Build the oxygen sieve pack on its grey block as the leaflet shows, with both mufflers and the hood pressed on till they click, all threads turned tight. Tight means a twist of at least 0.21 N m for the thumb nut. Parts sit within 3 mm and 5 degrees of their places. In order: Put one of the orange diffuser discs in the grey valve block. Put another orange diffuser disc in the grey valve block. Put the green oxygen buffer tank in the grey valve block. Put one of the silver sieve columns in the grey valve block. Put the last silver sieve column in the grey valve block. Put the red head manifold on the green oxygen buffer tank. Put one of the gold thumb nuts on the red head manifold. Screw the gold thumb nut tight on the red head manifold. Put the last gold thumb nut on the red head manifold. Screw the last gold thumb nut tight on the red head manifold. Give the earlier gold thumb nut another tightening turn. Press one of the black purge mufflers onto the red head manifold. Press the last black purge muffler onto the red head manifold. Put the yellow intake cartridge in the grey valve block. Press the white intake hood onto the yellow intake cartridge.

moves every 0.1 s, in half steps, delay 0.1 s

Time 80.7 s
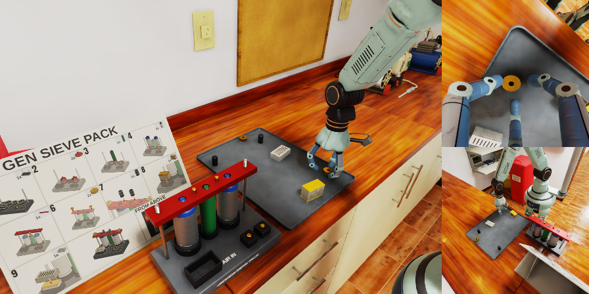C532 R578635425500600500428500431043t500470647i525515647m475515647e596501376

R505512502
R504506502
hold
hold
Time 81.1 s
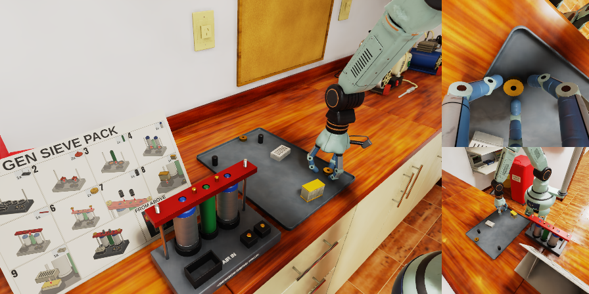C532 R579637425500600500428500431043t500470647i525515647m474515647e596503377

R504500500i501500500
R509500500m499500500
hold
hold
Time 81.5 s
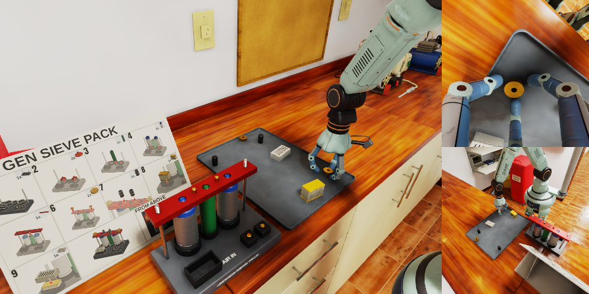C532 R580637425500600500428500431044t500470647i526515647m474515647e596503377

hold
Rt500505500i495498500m505497500
hold
Rt500505500i495497500
Rt500505500i495497500m505497500
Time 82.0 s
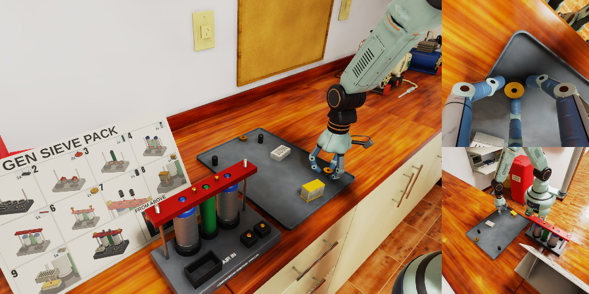C532 R580637425500600500428500431036t500474647i522513647m478513647e596502377

Rt500505500i496497500m505497500
Rt500505500i495497500m505497500
Rt500500499i499499500m505497500
Rt500503499i497498499m503498499
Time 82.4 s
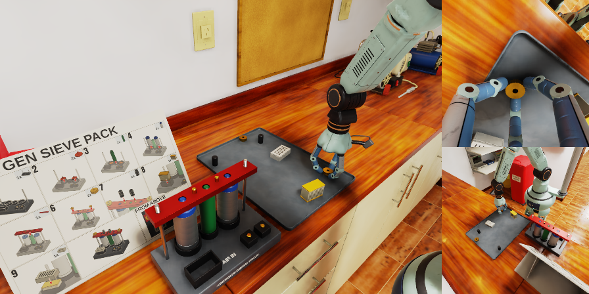C532 R580636425500600500428500431027t500478647i519511647m482510647e596502377

Rt500508496i490494495m509495495
Rt500514495i484491492m514492492
Rt500514494i482490491m516491491
Ri483490491
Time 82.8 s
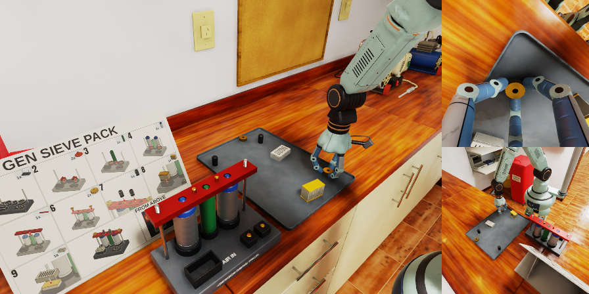C532 R580637425500600500428500431024t500479646i518511647m484509646e596503377

Ri484489491
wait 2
R500482500
R497464497
R487450481500496500500
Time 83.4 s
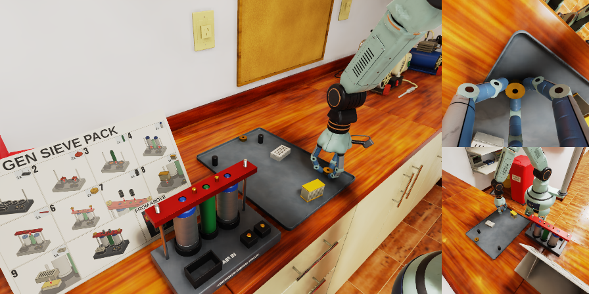C532 R580635425500600500428500431024t500479646i517511646m484509646e597502376

R473440462500490500500
R457436439500478500500
R447438422500466500500i485488491
R439444411500458500500
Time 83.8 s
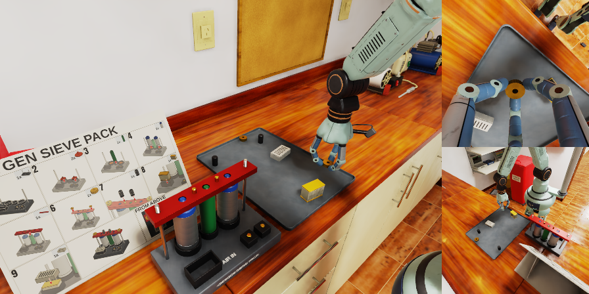C532 R575623417500600501434500425024t500479646i517511646m484509646e598494364

R434450407498452499500
R434454407498448499500
R432456406497446501500
R428458406497448501500
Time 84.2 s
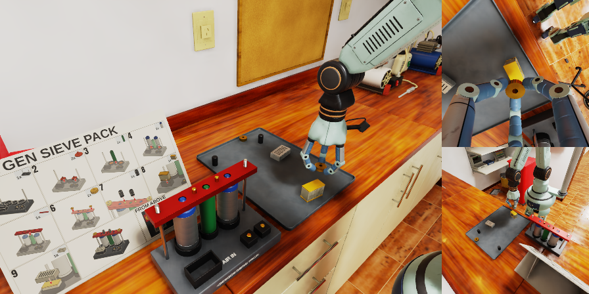C532 R561611397500600501464501407024t500479646i518510646m484509646e600488347

R422458410497448501500
R417456417497448501500
R412456421498448499500
R406456427498446499500
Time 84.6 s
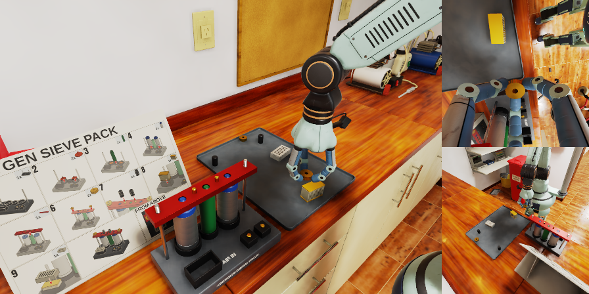C532 R545602378500600501502501400024t500479646i518510646m484509646e602486339

R401456432497446501500
R398456439497448501500
R393456446497448501500
R390458453497448501500
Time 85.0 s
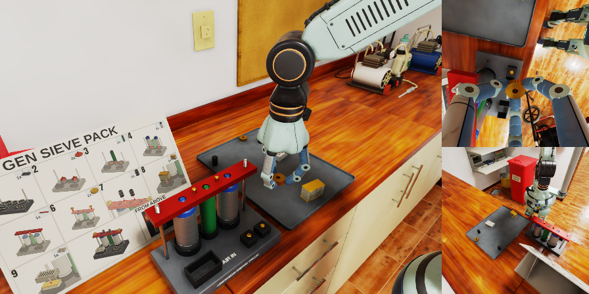C532 R525592363500600501540501409024t500479646i518510646m484509646e597487337

R388458461497448501500
R387458465497448501500
R383460467497448501500
R383466467500450500500
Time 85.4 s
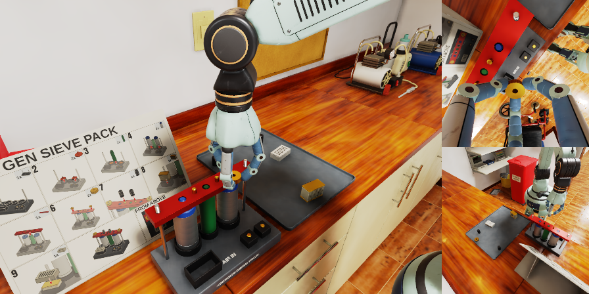C532 R501582353500600501573500431024t500479646i518510646m484509646e582492338

R385472468500456500500
R397486471499468502500
R412500476499478502500
R439516484499488502500
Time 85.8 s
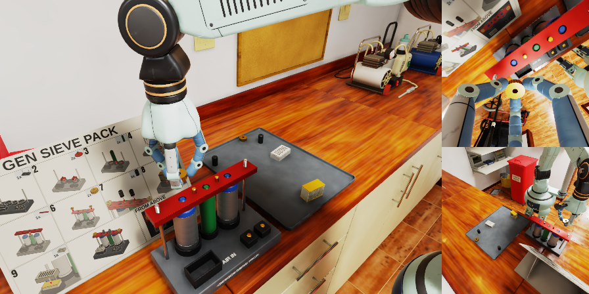C532 R477576346501600500591499458024t500479646i518510646m484509646e562503337

R467526492
R486518498
hold
hold
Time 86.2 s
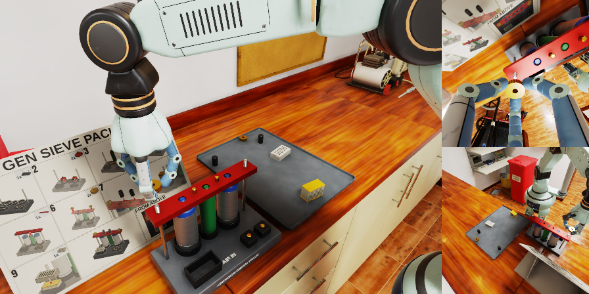C532 R468580343501600500593499463024t500479646i518510646m484509646e554510336

hold
R502510496
R502520495
R502526496500498500500
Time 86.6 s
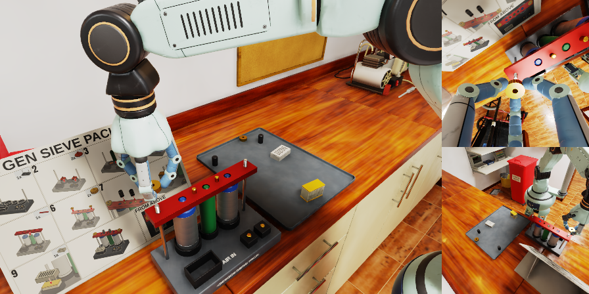C532 R468581343500600500593500463024t500479646i518510646m484509646e554510336

R501526498
R501526498
R500522500
R500516500
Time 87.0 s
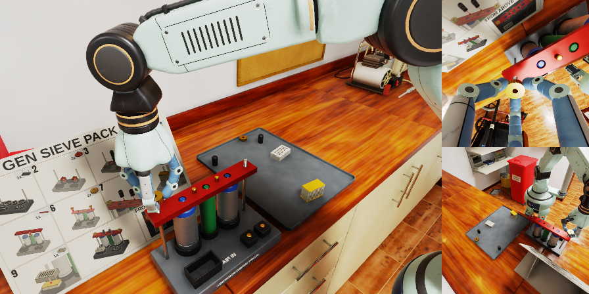C532 R468587342500600500593500463024t500479646i518510646m484509646e554510336

R500510500
R500506500
hold
hold
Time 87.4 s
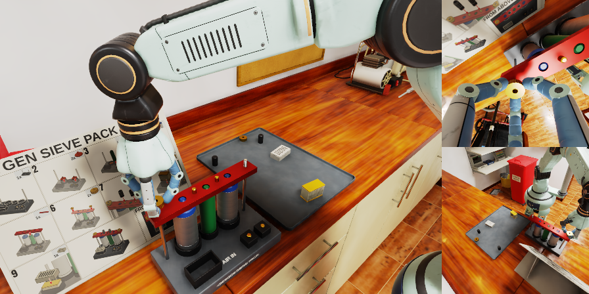C532 R468589343500600500593500463024t500479646i518510646m484509646e553511336

hold
R500504500i485488491m514491492
R500510500
R500514500
R500514500
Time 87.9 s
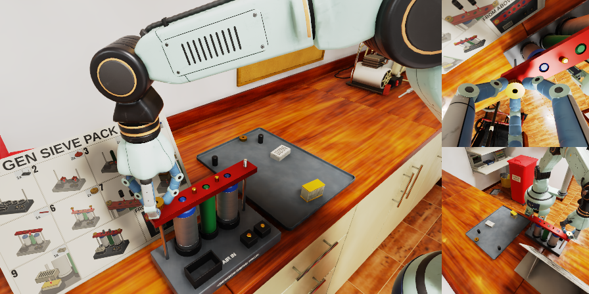C532 R468591343500600500593500463024t500479646i518510646m484509646e553511336

hold
hold
R498504499500544500500
R500502500500590500500
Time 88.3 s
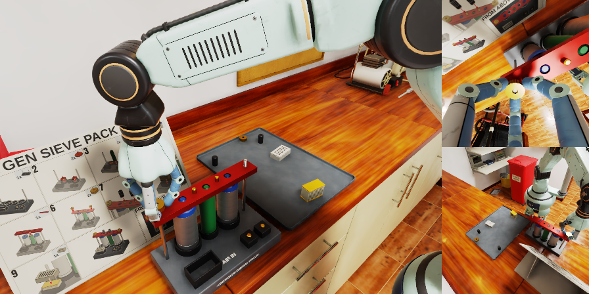C532 R468592343500600500593500463024t500479646i518509646m484509646e553511336

R500500500500608500500
R499498502500610500500
R499496502500608500500
R499496502499608502500
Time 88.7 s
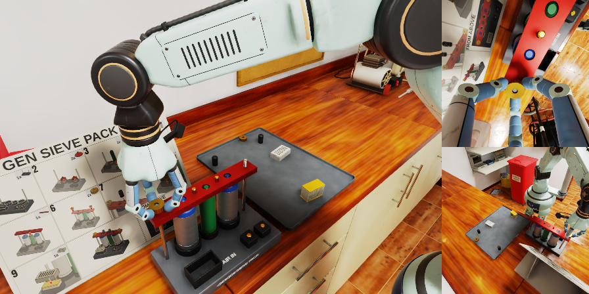C532 R468592343500600500544500410024t500479646i518509646m484509646e553511336

R502496501499610502500
R502496501500608500500
R502496501500610500500
R502496501500610500500
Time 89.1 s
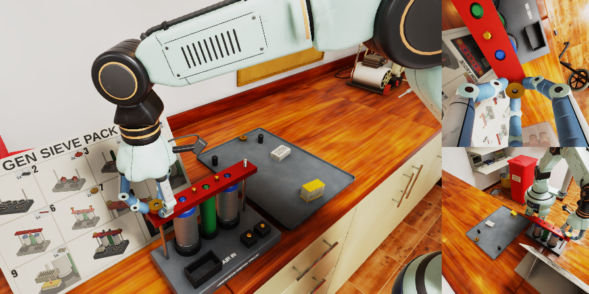C532 R468592343500600500464500407024t500479646i518509646m484509646e553511336

R503496499500608500500
R503496499500608500500
R503496499499610502500
R501496498499610502500i484490491m514490492
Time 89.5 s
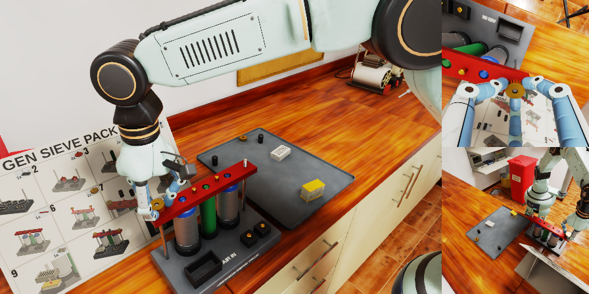C532 R468592343500600500407500463024t500479646i518509646m483509646e553511336

R501496498500608500500
R501496498500610500500
R502496496499610502500
R502496496499610502500
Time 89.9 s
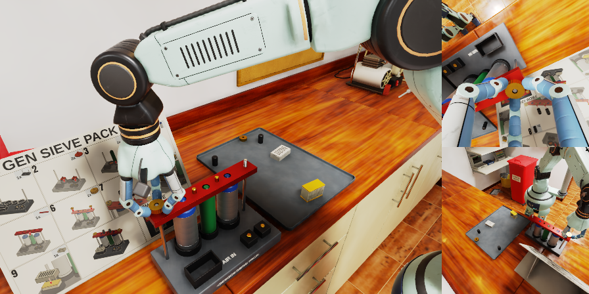C532 R468592343500600500410500543024t500479646i518510646m483509646e553511336

R501496498500608500500
R499496497500608500500
R499496497502608501500
R499496497501608503500
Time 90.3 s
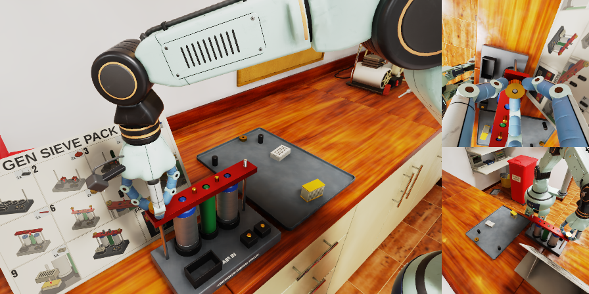C532 R468592343500600500470500596024t500479646i517510646m483509646e553511336

R499496497499610502500
R499496497499610502500
R499496497500610500500
R499496497500608500500
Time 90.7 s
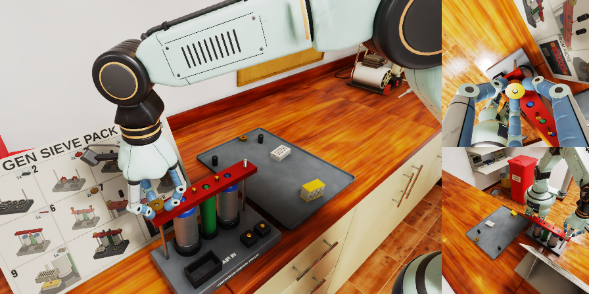C532 R468592343500600500550500587024t500479646i517510646m483509646e553511336

R498496499501608503500
R498496499501602503500
R498496499500564500500
R498496499500524500500
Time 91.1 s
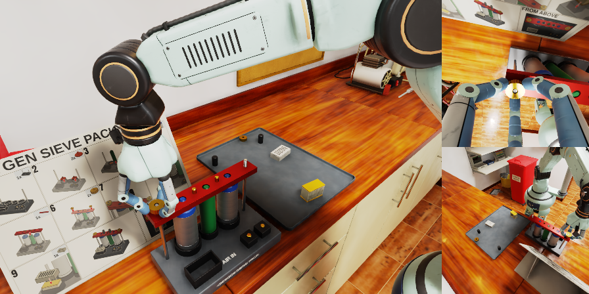C532 R468592343500600500597500525024t500479646i517510646m483509646e553511336

Ri485488491m516491492
hold
R500500500500500500500
hold
hold
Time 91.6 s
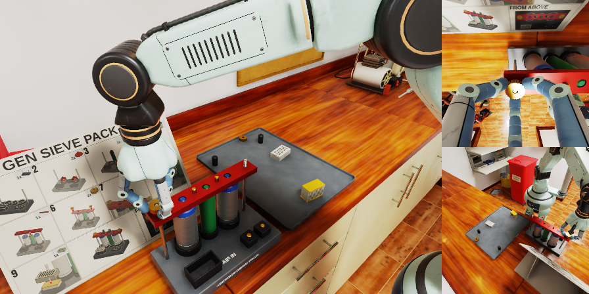C532 R468592343500600500599500514024t500479646i518510646m483509646e553511336

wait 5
Ri485490492m515492493
R500498500500498500500t500506498i493495497m507496497
R498496499500488500500t500499500i501500500m499500500
R498496499500450500500t500498500i502501500m498501500
R500498500500410500500t500496500i504501500m497502500
R500500500500392500500t500495500i504501500m497502500
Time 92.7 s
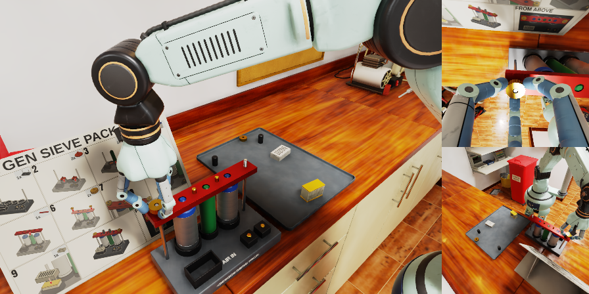C532 R468591343500600500595500530027t500478647i519511647m481510647e553511336

R500500500500390500500t500497500
R500500500500390500500m497502500
R500500500500392500500i501501500
R500500500501392498500t500499500
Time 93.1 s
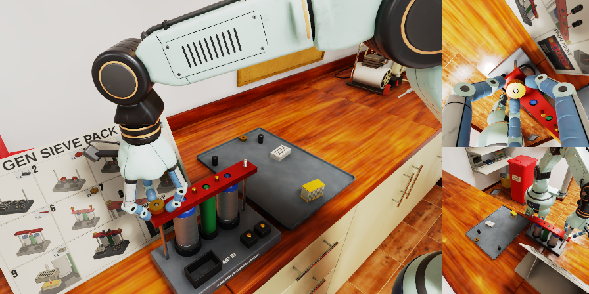C532 R468591343500600500542500591035t500474647i523512647m478512647e553511336

R500500500501390498500
R500500500500390500500m500501500
R499500502500390500500
R500500500501390498500
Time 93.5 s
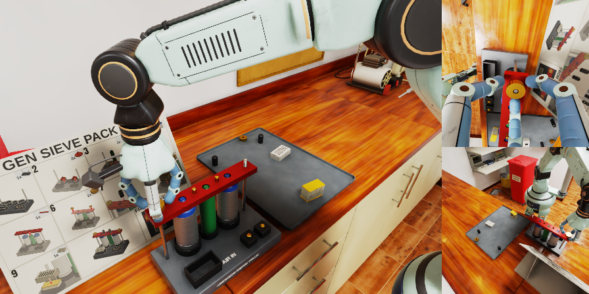C532 R468591343500600500462500592037t500473647i523513647m477513647e553511336

R500500500501390498500
R500500500498390499500
R500500500498388499500
R500500500501390498500
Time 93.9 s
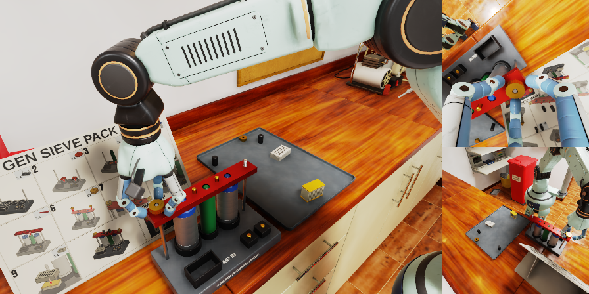C532 R468591343500600500406500534037t500473647i523513647m477513647e553511336

R500500500501390498500
R500500500500392500500
R500500500500392500500
R500500500500390500500
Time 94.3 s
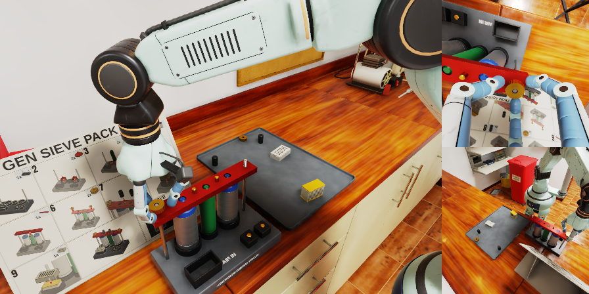C532 R468591343500600500412500453037t500473647i523513647m477513647e553511336

R500500500500388500500
R500500500501392498500
R500500500501392498500
R500500500500390500500
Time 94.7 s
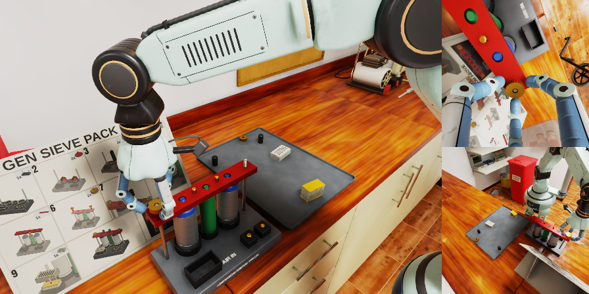C532 R468591343500600500475500403037t500473647i523513647m477513647e553511336

R500500500500390500500
R500500500500390500500
R500500500500388500500
R500500500500390500500
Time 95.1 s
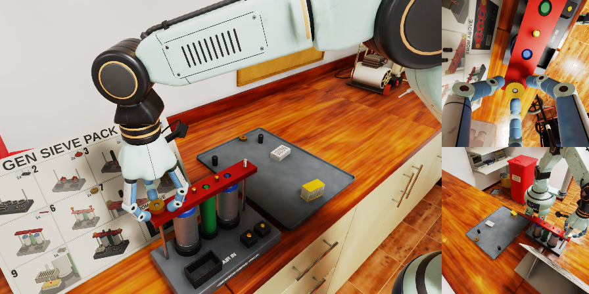C532 R468591343500600500555500417037t500473647i523513647m477513647e553511336

R500500500500398500500
R500500500500436500500
hold
hold
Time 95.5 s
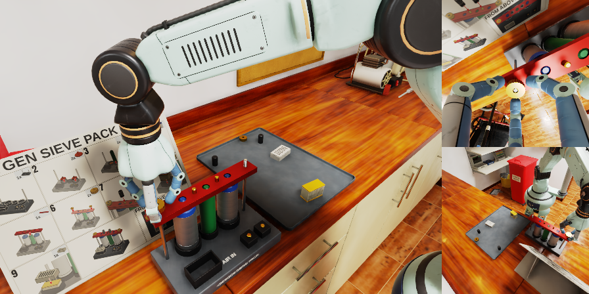C532 R468591343500600500595500470037t500473647i523513647m477513647e553511336

R500500500500500500500
hold
Rt500505500i495497500m505497500
R500500500500502500500
R500500500500504500500t500505500i495497500m505497500
R500500500500506500500t500505500i495497500m505497500
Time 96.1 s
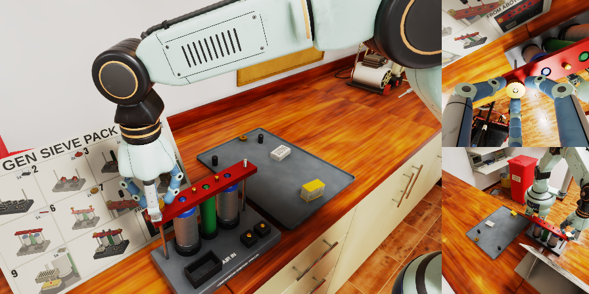C532 R468591343500600500596500471030t500477647i520511647m480512647e553511336

Rt500505500i499500500m505497500
R500502500500504500500t500502499i495498498m504497498
R500502500500512500500t500507496i489494494m510494494
R500502500500550500500t500509496i486493493m512492493
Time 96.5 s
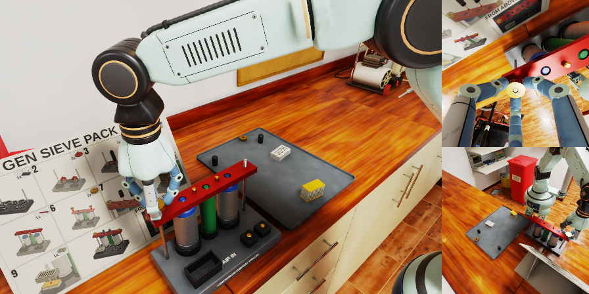C532 R468591343500600500595500468026t500479647i519510647m483510648e553511336

R500500500500588500500t500509496m512493494
R500500500500604500500t500509496m512493494
R500500500500610500500t500510496i485493493m514492493
R500500500500610500500t500512495i483492492m515491492
